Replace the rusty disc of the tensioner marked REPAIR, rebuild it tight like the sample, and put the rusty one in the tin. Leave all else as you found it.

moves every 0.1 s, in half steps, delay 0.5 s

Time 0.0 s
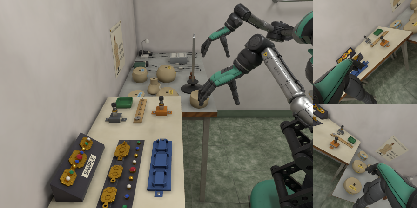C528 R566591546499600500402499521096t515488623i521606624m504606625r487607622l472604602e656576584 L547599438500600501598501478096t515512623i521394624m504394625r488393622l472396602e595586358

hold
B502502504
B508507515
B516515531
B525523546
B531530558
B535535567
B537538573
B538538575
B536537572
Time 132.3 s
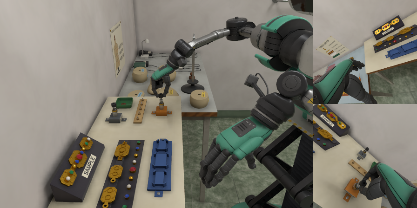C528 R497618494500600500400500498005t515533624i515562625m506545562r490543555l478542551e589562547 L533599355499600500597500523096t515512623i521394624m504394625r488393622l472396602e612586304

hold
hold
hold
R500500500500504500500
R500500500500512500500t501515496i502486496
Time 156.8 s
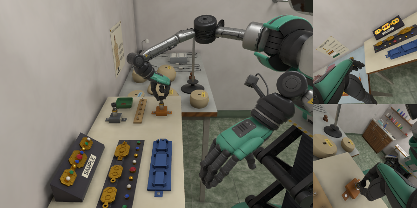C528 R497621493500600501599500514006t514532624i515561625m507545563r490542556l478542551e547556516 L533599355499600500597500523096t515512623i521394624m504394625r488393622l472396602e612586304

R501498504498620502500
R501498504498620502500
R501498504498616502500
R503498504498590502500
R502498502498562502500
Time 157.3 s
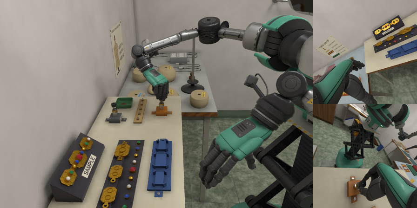C528 R497621493500600501563501423006t514532624i515561625m507545563r490542556l478542551e557558528 L533599355499600500597500523096t515512623i521394624m504394625r488393622l472396602e612586304

R502498502498544502500
R502498502500540502500
R502498502500540502500
R502498500500538502500
R502498500498524500500t506513496r500501500l500500499
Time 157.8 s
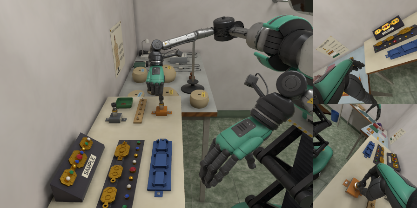C528 R496621494501600500485500401006t514532624i515561625m507545563r490542556l478542551e575560541 L533599355499600500597500523096t515512623i521394624m504394625r488393622l472396602e612586304

hold
hold
R504498499500500502500
hold
hold
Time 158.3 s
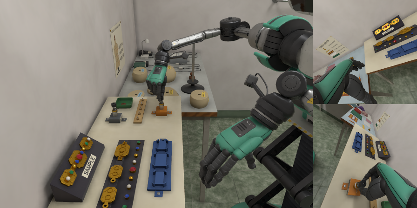C528 R496621494500600500456500410006t514532624i515561625m507545563r490542556l478542551e582562544 L533599355499600500597500523096t515512623i521394624m504394625r488393622l472396602e612586304

hold
R502498500
hold
hold
hold
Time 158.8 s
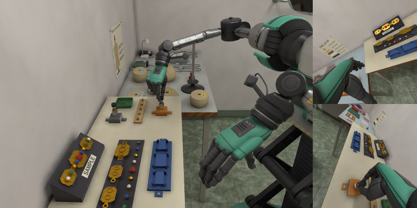C528 R496621494500600500455500410006t515532624i515561625m507545563r490543556l478542551e583562545 L533599355499600500597500523096t515512623i521394624m504394625r488393622l472396602e612586304

R502498500500498500500t503508498i501492498
R504498499500496500500t500501500i500499500
R504498499500488500500t500499500i500501500
R502498500500474500500t500499500i500501500
R500500500500442500500t501498500i500501500
R500500500498410500500t501497500i500502500
R500498498498390500500t501496500i500504499m500499503r500499502l501499502
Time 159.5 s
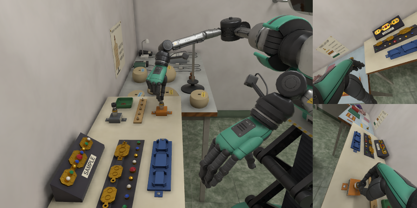C528 R496621494500600500456500410007t515531624i515562625m507545563r490543556l478542551e582562544 L533599355499600500597500523096t515512623i521394624m504394625r488393622l472396602e612586304

R498498498498386500500t500496500m500498504r500497504l500499503
R500498498498386500500i500503500m499498507r500498506l501498506e408490432
R500498498500388498500m499499507r500499504l500500504
R500496498500388500500m500500503l500500502
R502500500500386500500m500500502r500500502l500500502
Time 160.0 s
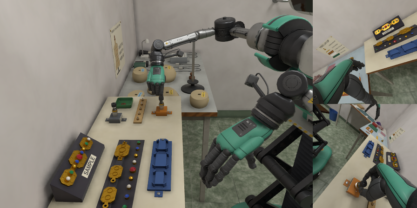C528 R497621494500600500511500401012t515528624i515566625m507545564r490542557l478541551e570560538 L533599355499600500597501523096t515512623i521394624m504394625r488393622l472396602e612586304

R502500502500386500500m500500502
R500500502502386500500r500500502
R500500500502386500500r500500502l501500502e479476467
R500500500502386500500m500501502r500500502
R500498502502386500500e501468496
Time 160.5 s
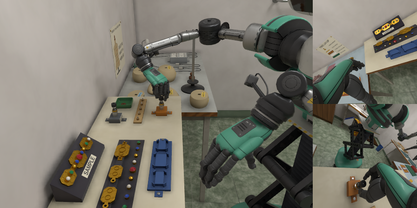C528 R497621493499600499589500454016t515525624i515569625m507543571r490540562l478540556e551559522 L533599355499600500597501523096t515512623i521394624m504394625r488393622l472396602e612586304

R502500502500388500500r500500501l500499501
R502498502500388500500
R500500502500388500500
R500500502500388500500e533484539
R500500502500388498500
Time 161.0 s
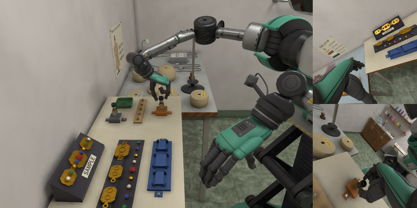C528 R497621493500600500588500548016t515525624i515569625m506543574r490540565l479540559e547554516 L533599355499600500597500523096t515512623i521394624m504394625r488393622l472396602e612586304

R500498500498386498500
R500498502498386500500
R500500502498388500500
R500500502500388500500
R500500500500388500500
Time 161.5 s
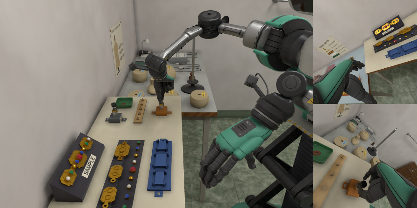C528 R497621494500600500509500600016t515525624i515569625m506543574r490540566l478539560e554550524 L533599355500600500597500523096t515512623i521394624m504394625r488393622l472396602e612586304

R500498500498388500500
R500500502498388500500
R498498502498394500500
R499500504498430502500
hold
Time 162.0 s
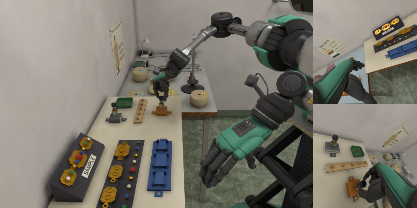C528 R497621494501600500422500562016t515525624i515569625m506543574r490540566l478539560e574557541 L533599355499600500597500523096t515512623i521394624m504394625r488393622l472396602e612586304

R498500502498496500500
hold
hold
R500500500t500504500i500495500
R500500500500504500500
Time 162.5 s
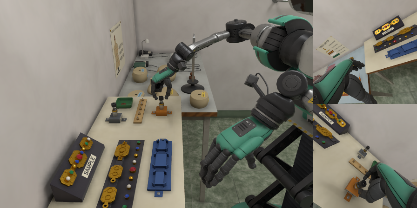C528 R497621494499600501400499497016t515525624i515569625m506543574r490540566l478539560e590565547 L533599355499600500597500523096t515512623i521394624m504394625r488393622l472396602e612586304

R500500500500510500500t500504500i500495500
R500500500500518500500t500504500i500495500
R500500500500536500500i500495500
R502500500500556500500t500499500i501494500
R502500498500582500500t500501500i500497499
R502500498502604500500t501507498i501492497m500500498r500500499l501501499
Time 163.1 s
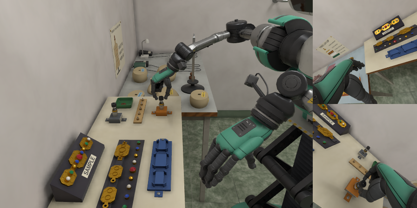C528 R497621494500600500400500499011t515528624i515565626m506543574r490540566l478539560e589565547 L533599355499600500597501523096t515512623i521394624m504394625r488393622l472396602e612586304

R502500500502616500500t501513497i502487495m500500497r500500497l501500497e392450446
R502500500502618500500t501514496i502485495
R502498500502618500500m500500497r500500497l501500497
R502498498502620498500m500500497r500500497l501501497
R502498498502620498500m500500497
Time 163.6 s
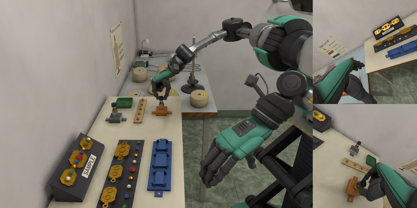C528 R497621494500600499410500544008t515529624i515562626m506543574r490540566l478539560e578560543 L533599355499600500597501523096t515512623i521394624m504394625r488393622l472396602e612586304

R500498498502618500500m500500497r500500497l500500498e441494436
R500498498502618500500t502513496m500500497r500501497l500500498
R500498498502618500500e464502453
R500500498500618500500m500500497r500501498l500501498e474504464
R500498498500616502500
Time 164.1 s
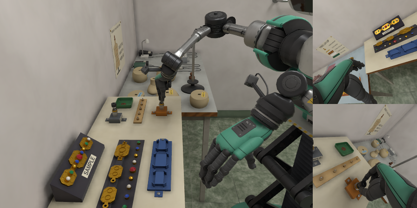C528 R497621494500600500491500600006t514531624i516560625m507544570r490540561l479540555e556553526 L533599355499600500597501523096t515512623i521394624m504394625r488393622l472396602e612586304

R500498500500616502500
R498498500500618502500m500501498r500501498l500501499
R498498500500618500500
R498498500500618500500e523508533
R498498502500618502500r499502499
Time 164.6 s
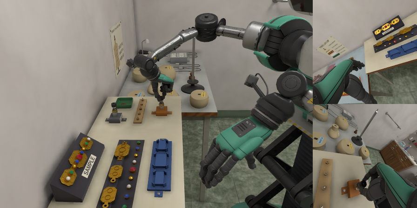C528 R498621494500600500581500559006t515531624i515561626m507544566r490541558l479540552e547554516 L533599355499600500597500523096t515512623i521394624m504394625r488393622l472396602e612586304

R498498502500618502500
R498498502500618502500
R498498502500618502500
R500498502500618502500
R500498502500618502500
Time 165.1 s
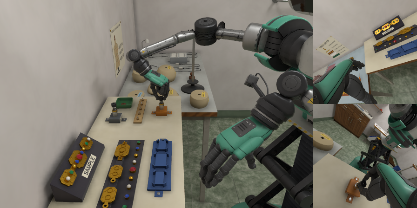C528 R497621493501600500593499463006t515531624i515561626m507545563r490542556l478541551e551557521 L533599355499600500597500523096t515512623i521394624m504394625r488393622l472396602e612586304

R501500504503618504500
R500498502501610504500
R500498502499572504500
R500498500498530502500
R500498500500506502500
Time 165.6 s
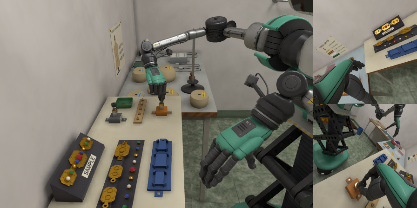C528 R497621494501600500517500401006t515531624i515561626m507545563r490543556l478541551e570559538 L533599355499600500597500523096t515512623i521394624m504394625r488393622l472396602e612586304

hold
hold
R502498502502498500500t500506499i501493498
R500498502502494500500t499500500i500499500
R500498500500488500500t500499500i500501500
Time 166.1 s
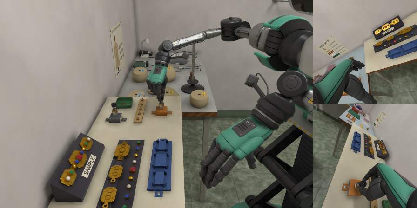C528 R497621494501600499455500411006t515531624i515561626m507545563r490543556l478541551e582562545 L533599355499600500597500523096t515512623i521394624m504394625r488393622l472396602e612586304

R500500500500476500500t500498500i500501500
R502500500500444500500t500498500i500502500
R500500500500412500500t500497500i500502500
R500500498500392500500t501496500i500506499m500498503r500498504l500499502e409482450
R500500498500388498500i500506499m500498504r500499503l501498505
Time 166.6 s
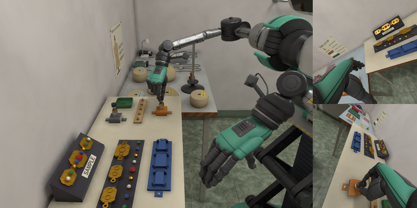C528 R497621494500600500457500410008t515530624i515562626m507545563r490543556l478541551e582562544 L533599355499600500597500523096t515512623i521394624m504394625r488393622l472396602e612586304

R500498498500390500500t500498500i500504499m500499507r500498507l500499504
R502500498500390498500i500501500m500500506r500500504
R502500500500390498500m499501506r500500504l500500502
R502500500500390498500r500500502e445492436
R502500500500390500500i500499500r500500502l501500502
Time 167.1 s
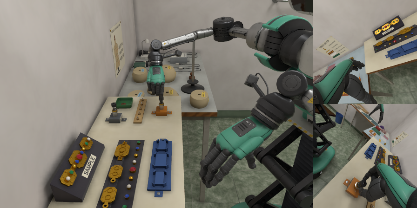C528 R497621494500600500519500402014t515526624i515567625m507544565r490542558l478541552e565559535 L533599355499600500597501523096t515512623i521394624m504394625r488393622l472396602e612586304

R502498500500388500500m500500501r500500502
R502500502502388500500m500500501l500500502
R502500502502390500500r500499501l500500501
R500500502502390502500r500499501e497480494
R500500500500390500500l501499501
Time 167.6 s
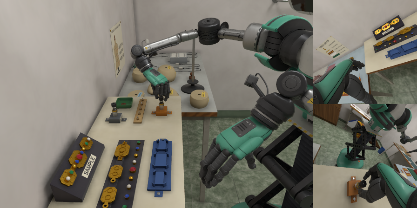C528 R497621493500600499591499458017t515525624i515570625m506544573r490541564l478540557e550557520 L533599355499600500597500523096t515512623i521394624m504394625r488393622l472396602e612586304

R500500500500390500500
R502500502500390500500
R502498502500390500500
R502498502500398500500e535486541
R502500500500434500500
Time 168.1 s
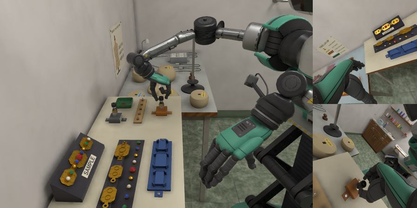C528 R497621494500600500586500551016t515525624i515569625m506543574r490540566l478540559e548554516 L533599355499600500597500523096t515512623i521394624m504394625r488393622l472396602e612586304

R500500500500472500500
hold
hold
hold
R500498500500502500500t500504500i500496500
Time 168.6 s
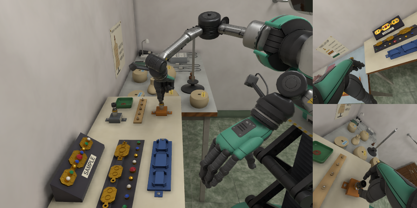C528 R498621494500600500512500599016t515525624i515569625m506543574r490540566l479539560e554551525 L533599355499600500597500523096t515512623i521394624m504394625r488393622l472396602e612586304

R500498500500506500500
R500500500500510500500t500504500i500496500
R500500500500518500500t500504500i500496500
R500500500500536500500i500496500
R500500500500556500500t500501500i500495500
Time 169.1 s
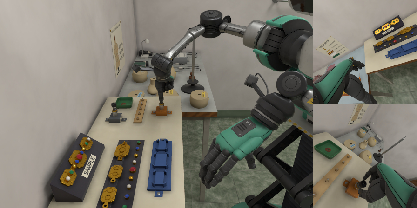C528 R498621494500600500507500600016t515525624i515569625m506543574r490540566l479539560e555551525 L533599355499600500597500523096t515512623i521394624m504394625r488393622l472396602e612586304

R500500500500582500500t500498500i500495500
R500500498500602500500t501503499i500498499
R500500498500614500500t501510498i501492497m500500498r500500498l500500499e477512469
R500500498500616500500t502516496i502486495m500500497r500500497l501500497
R500498500502616500500t502517495i503483494
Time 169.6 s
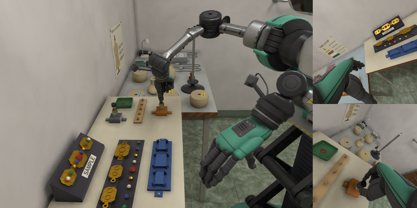C528 R498621494500600500526500597008t515530624i516563625m506544574r490540566l479539560e552552522 L533599355499600500597501523096t515512623i521394624m504394625r488393622l472396602e612586304

R500498500502614500500m500500497r500500497l501501497
R500498500500616502500m500500497r500500497l501500497
R500498500500616502500t503510497i501488496m500500497
R500498500500616502500t503506499i500493498m500500497r500500497l500500498e538504551
R498498500500616500500m500500497l500500498
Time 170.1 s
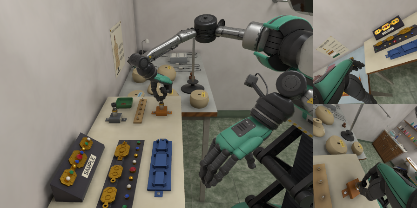C528 R497621494500600500592500539006t514532624i516561625m506544572r490540564l479539558e547555516 L533599355499600500597501523096t515512623i521394624m504394625r488393622l472396602e612586304

R498498500500616502500t504509498i500491497m500500497r500501497l500501498
R500500500500490500500t505511497i500489496m500500497
Rm500500497r500501498l500501499
R499500496t504508498i502488497m500501498l500501499
Rt499510497r500501499
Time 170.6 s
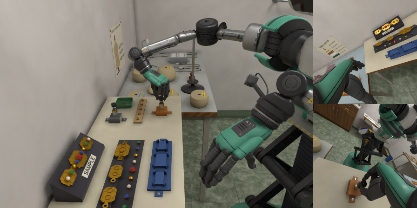C528 R497621494500600500583500444007t512531624i517562625m506544567r490540560l479539554e554558525 L533599355499600500597501523096t515512623i521394624m504394625r488393622l472396602e612586304

hold
R502500502500500500500t498507498i501492497m500501499r500501499l500501499
R502500500500508500500r499501499
R502500500500520500500t499509498i502490497
R502500502500526500500t498507498i501493498m500500501r500501500
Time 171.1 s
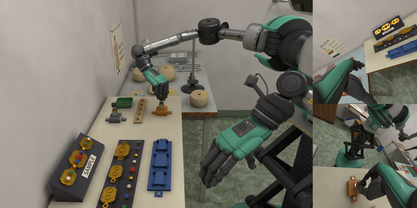C528 R497621493500600500579500438006t518532624i515561625m506544563r490541557l478541552e553559524 L533599355500600500597500523096t515512623i521394624m504394625r488393622l472396602e612586304

R502500502500528500500m500499501r500501500
R500500500500528500500l500500501
R500500500500530500500t501507498
R500500500500530500500
R500500500500528500500
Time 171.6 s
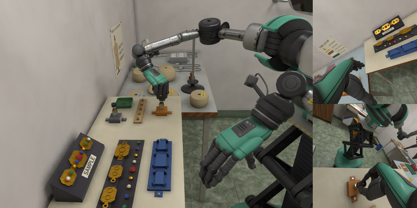C528 R497621493500600500573500432007t516531624i516561625m506546562r490542556l478542551e555559526 L533599355499600500597500523096t515512623i521394624m504394625r488393622l472396602e612586304

R500500500500528500500
R500500500500528502500t503509498i501492498
R500500500500522502500t504511497i501490497l501500500
R500500500500516500500t505513497i502488497
R500500500500512500500t506514496i502487496
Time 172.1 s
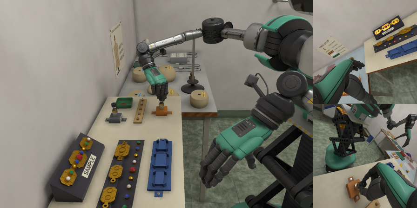C528 R497621494500600500554500416007t513531624i516561625m506545563r490543556l478542551e560559531 L533599355499600500597500523096t515512623i521394624m504394625r488393622l472396602e612586304

R500500498500510500500t506516495i502486495
R500500500500498500500t507517495i502485495
Rl500500499
Rt508517495
hold
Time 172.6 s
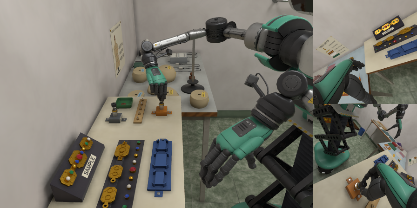C528 R497621494500600500537500407006t512531624i516560625m506545563r490543556l478542551e563560534 L533599355499600500597501523096t515512623i521394624m504394625r488393622l472396602e612586304

hold
Rt505511497i500490497
Rt501503499i500498499
Rt500499500i500501500
Rt500499500i500501500
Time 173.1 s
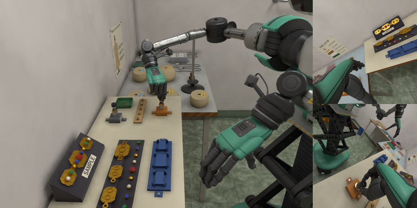C528 R497621493500600500537500407007t512531624i517561625m506545563r490543556l478542551e563560534 L533599355499600500597501523096t515512623i521394624m504394625r488393622l472396602e612586304

Rt501498500i500502500
Rt501498500i500502500
Rt502493500i500508500m500499503r500499502l500499501
R500498500t502489500i499513500m500500506r500500504l501498505
Rt502485500i499516500m500499507r500499505l500499504
Rt502483500i499517500m500500506r500499503l501498504
Rt501486500i499514500m500500505r500497504l501499504
Rl501499504
Rm500500502r500499503
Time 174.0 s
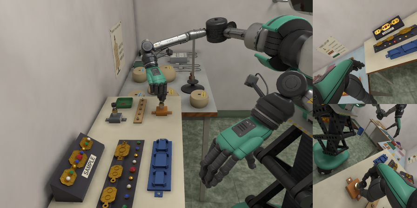C528 R497621494500600500537500407015t513525624i517567626m506544565r490542557l478541551e563560534 L533599355499600500597500523096t515512623i521394624m504394625r488393622l472396602e612586304

Rr500500502l500500502
hold
Rr500500501
R500494500
R502480500
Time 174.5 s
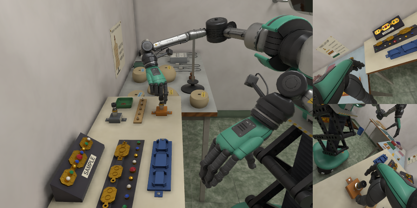C528 R497621494500600500537500407046t515505624i515589626m506544573r490540564l479539558e563560534 L533599355499600500597500523096t515512623i521394624m504394625r488393622l472396602e612586304

R508460497
R519438493
R529424491
R535418490
R535428488
R529450489
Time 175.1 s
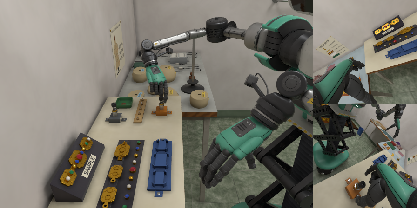C528 R498617493500600500537500407047t515505624i515589626m506544574r490540566l479539560e564559534 L533599355499600500597500523096t515512623i521394624m504394625r488393622l472396602e612586304

R521472493
R510488496
hold
hold
hold
